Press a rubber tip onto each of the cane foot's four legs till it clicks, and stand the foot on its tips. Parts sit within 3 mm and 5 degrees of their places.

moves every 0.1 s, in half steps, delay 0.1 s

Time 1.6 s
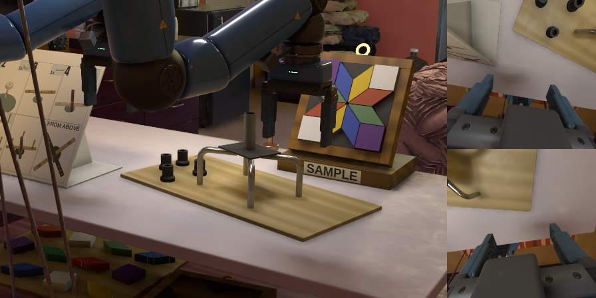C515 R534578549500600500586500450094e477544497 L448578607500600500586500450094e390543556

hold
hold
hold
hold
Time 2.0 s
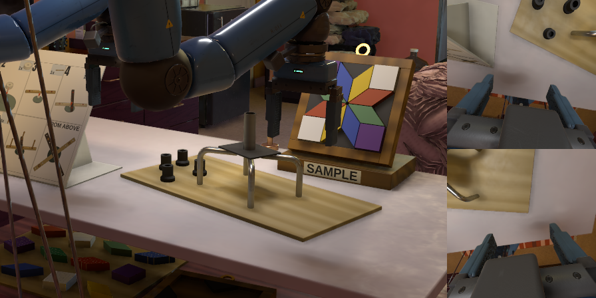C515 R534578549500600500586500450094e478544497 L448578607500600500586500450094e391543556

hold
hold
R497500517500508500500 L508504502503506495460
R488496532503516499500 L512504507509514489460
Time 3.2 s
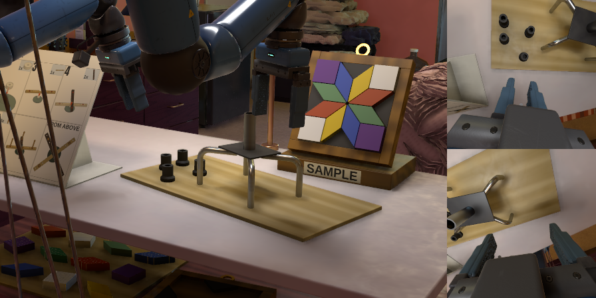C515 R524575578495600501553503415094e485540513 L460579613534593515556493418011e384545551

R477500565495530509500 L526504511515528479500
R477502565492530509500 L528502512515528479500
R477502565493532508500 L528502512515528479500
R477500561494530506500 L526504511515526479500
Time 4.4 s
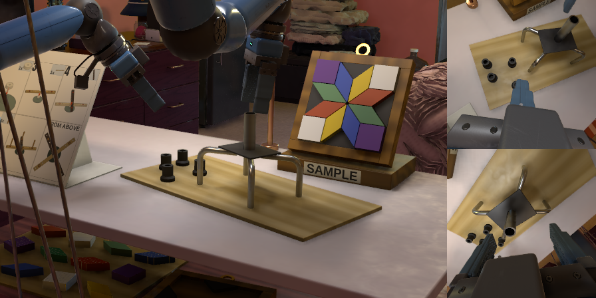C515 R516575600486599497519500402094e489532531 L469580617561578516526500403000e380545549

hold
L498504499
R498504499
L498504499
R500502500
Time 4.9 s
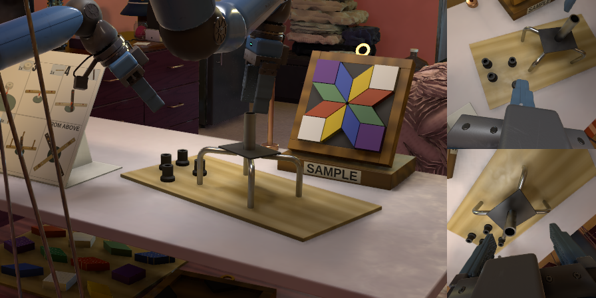C515 R516575600486599497519500402094e489532531 L469580617561578516526500403000e380545549

hold
hold
R496518511500500500486
R491536523500500500466
R491554523
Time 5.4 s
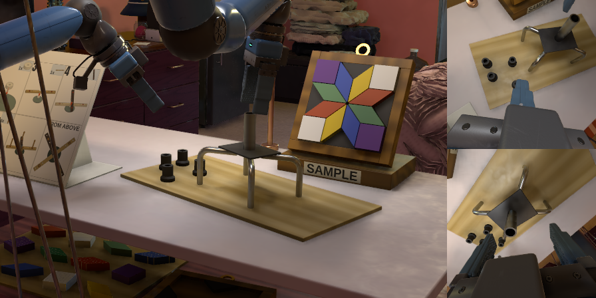C515 R515578601486599497519500402094e489531532 L469580617561578516526500403000e380545549

R493566519500500500460
R496568511500500500469
R500562504503500499478
R500544500
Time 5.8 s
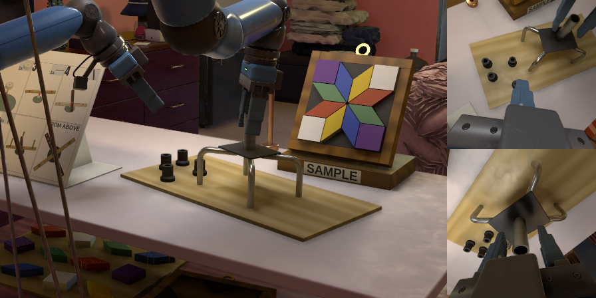C515 R514591605486599497519499402041e489530534 L469580617561578516526500403000e380545549

R500526500
R500512500500500500500
hold
L500502500
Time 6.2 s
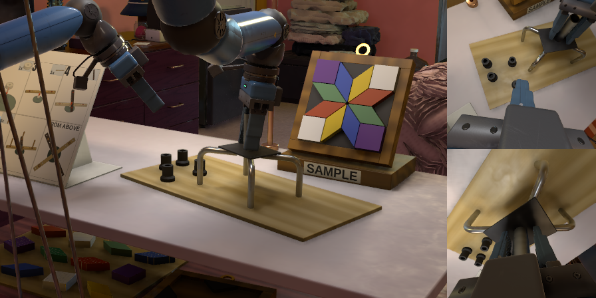C515 R514596605486599498519500402040e489530534 L469580617561578516526500403000e380545549

R500502500500500500460
hold
hold
hold
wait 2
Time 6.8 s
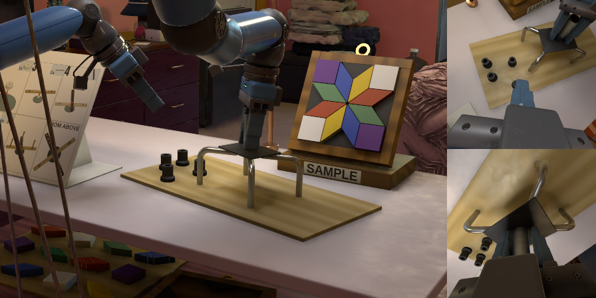C515 R514596605486599498519500402028e489530534 L469580617561578516526500403000e380545549

hold
hold
R499490502
R499476502500498500500
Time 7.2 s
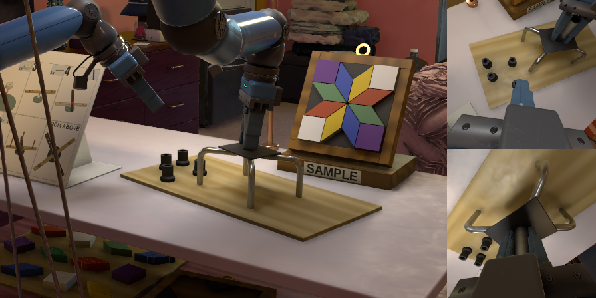C515 R514595605486599497519500402025e489530534 L469580617561578516526500403000e380545549

R496462507500496500500
R489458510500494500500
R489468510500494500500
R492482505500496500500
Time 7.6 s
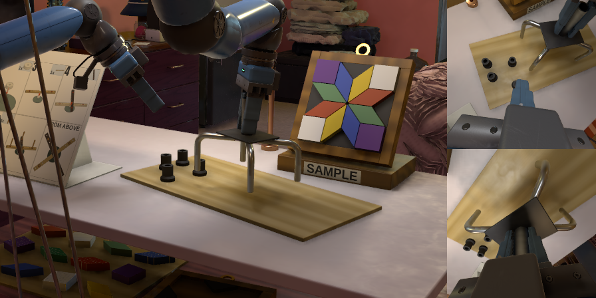C515 R512587606486599497522500403025e488530535 L469580617561578516526500403000e380545549

hold
R499500502
hold
hold
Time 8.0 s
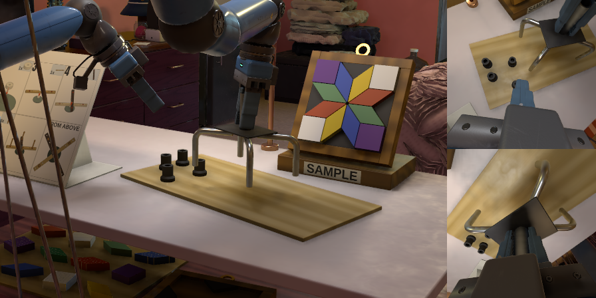C515 R512586607486599497523500403025e488530535 L469580617561578516526500403000e380545549

R486496512500490500500 L504508498
R469494528500480500500 L508514495
R451498543499472497500 L513518501
R444502550499468497500 L517520506
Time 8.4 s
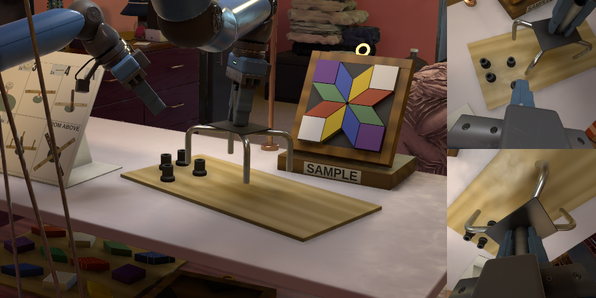C515 R505585612487599495536500407025e486527540 L471582617561578516526500403000e381545549

R454504542501474498500 L515520509
R469504528500482500500 L511518509
R486502512 L507510504
R496500502502498501500
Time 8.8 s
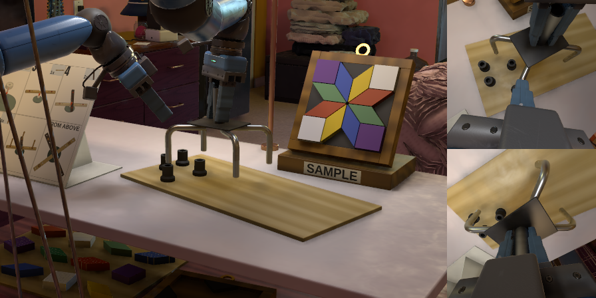C515 R498586619489599493549499413025e484523546 L473586618561578516526499403000e383545551

hold
hold
R500504500 L504506500
R500508500 L512510503500502500500
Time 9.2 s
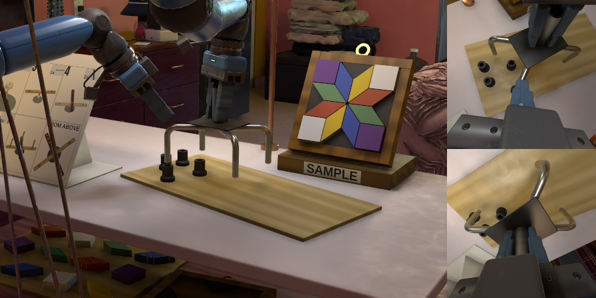C515 R498586619489599494549500413025e484523545 L474586618561578516526500403000e383545551

R503510499 L514512504
R503512499 L514514504
R500516500 L517512503
R500516500 L517510503
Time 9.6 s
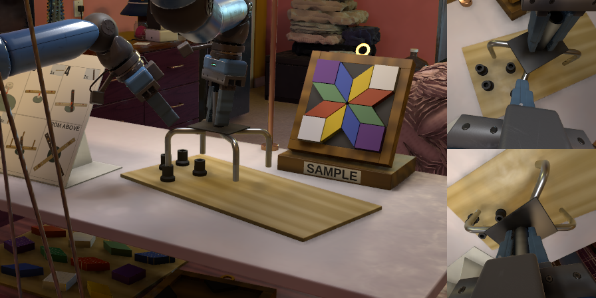C515 R498589618489599493549500413025e484523546 L477588619561578515525500403000e385544553

L511508502
hold
hold
R498502499
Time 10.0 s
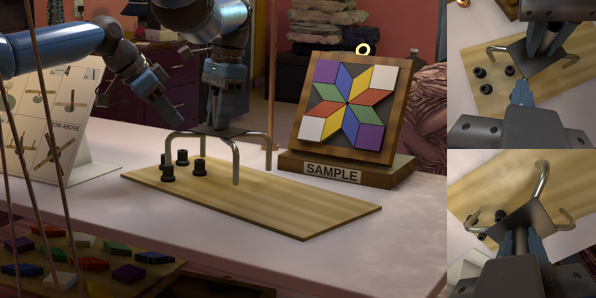C515 R498590619489599494549500413025e484523546 L479589620561578515525500403000e386544554

hold
hold
R500510500 L498518499
R500518500 L498534499
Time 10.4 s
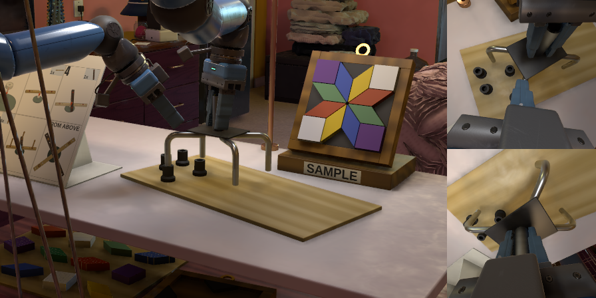C515 R498591618489599494549500413025e484523546 L479590619561578515525500403000e386544554

R501516503 L502538501
R501508505 L502534504
R501502505 L502534504
R502502508 L502544504
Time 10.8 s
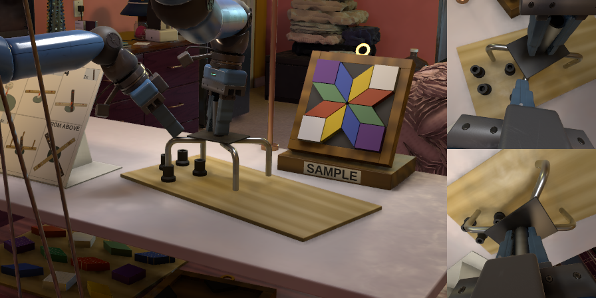C515 R498593618489599493549499413025e484521547 L479594620562577516525500403000e387544554

hold
L502546504
hold
hold
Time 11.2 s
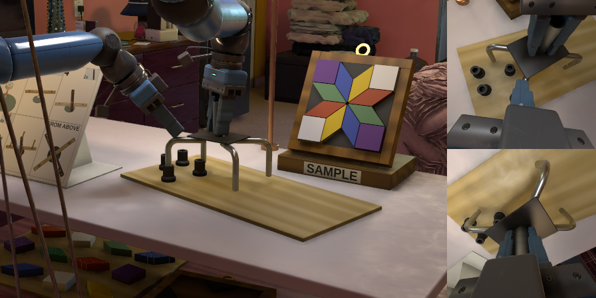C515 R499593619488599493548500412025e485521548 L479594620563576516525500403000e387544555

R498500503 L502512504
R496494500 L502480504
R498476499500498500500 L505454503
R497458498 L498446499500498500500
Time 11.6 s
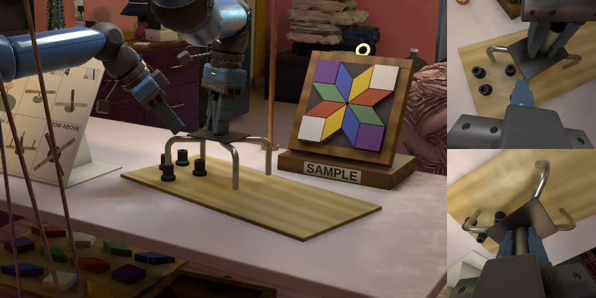C515 R498591619489599493549500413025e484524546 L480589621561578515525499403000e387544555

R490462497500492500500 L483462497500492500500
R481480496500484500500 L470480496500486500500
R472494500500478500500 L460494497500478500500
R467502504497472501500 L454502498500472500500
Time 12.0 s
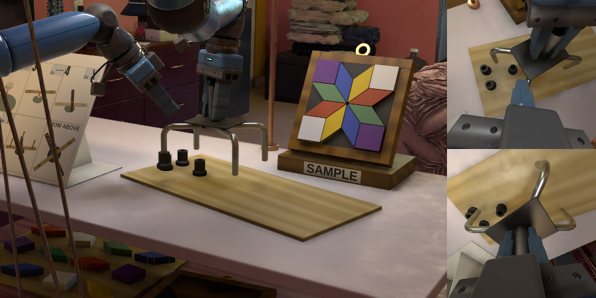C515 R495585618490599492559500419025e482524545 L474583620559578521535499406000e383545551

R466504503497468501500 L459504498500470500500
R467504504499470502500 L468506499500470500500
R474504501499478502500 L479504499500476500500
R484504500500486500500 L488502497500486500500
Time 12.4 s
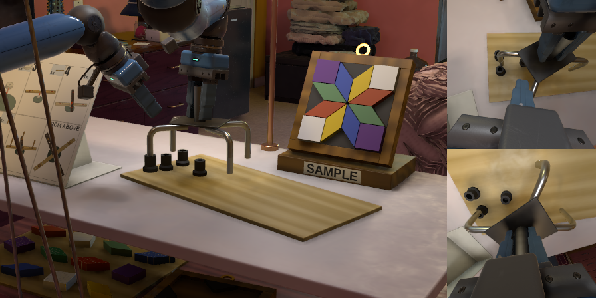C515 R488585619491599489574499433025e479523547 L466583620553578533554499416000e378545545

R491502499 L495502497500494500500
R497502501500498500500 L498504499500498500500
hold
hold
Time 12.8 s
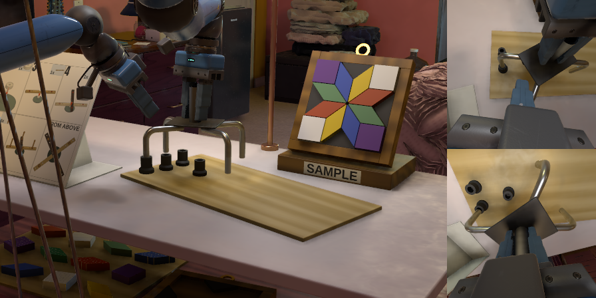C515 R487586619492599488577499436025e478523547 L466584619552578534557499418000e377545545

R502504501
R501508503
R499512502
R500512500
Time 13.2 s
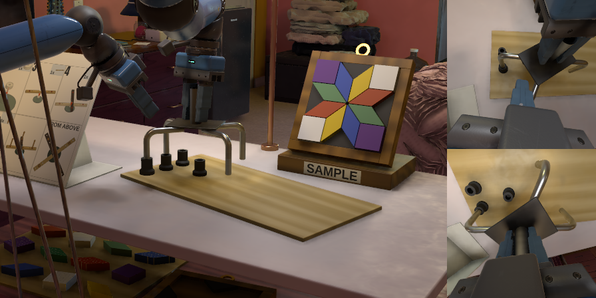C515 R487587619492599489577499436025e478523547 L466584619552578534557499418000e377545545

R500514500
R500516500
R500512500
hold
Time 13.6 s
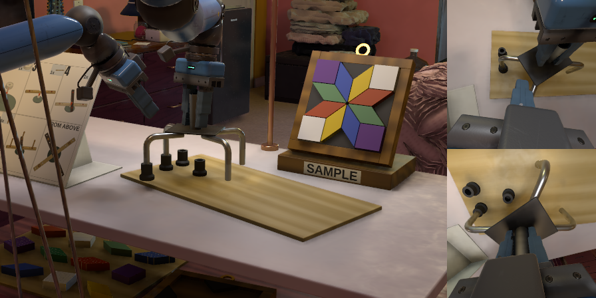C515 R487590619492599489577499436025e478523548 L466584620552578534556499417000e377545545

hold
hold
R504508498500492500500
R508514495500482500500 L502502501
R509510494500472500500 L502506501
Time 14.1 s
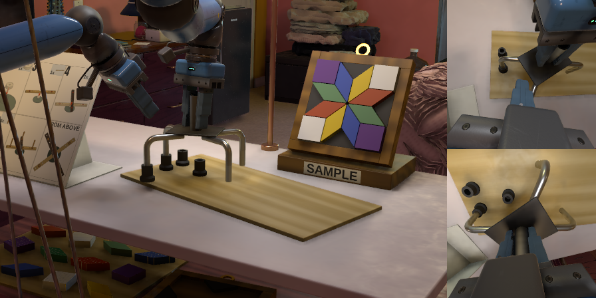C515 R487591619492599488579499439025e478523548 L466584620552578534556499417000e377545545

R510502495500466500500 L503508502
R510500495500464500500 L505510503
R510500495500464500500 L507514504
R508502495500464500500 L507518504
